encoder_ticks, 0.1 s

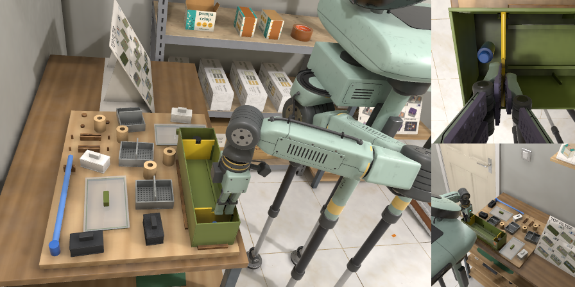R joints -107 105 76 130 -111 -91 -24, 498 220 117, 0 0 -100, 0 -100 0, 3. Torso joints 605. Base. Camera 730 754 779, -24 -74 -63, -97 18 16
831,3247,2913,3522,787,1015,1771,3,605,0,0,2048

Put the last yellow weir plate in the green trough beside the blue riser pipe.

829,3236,2927,3532,807,1026,1767,0,605,0,0,2048
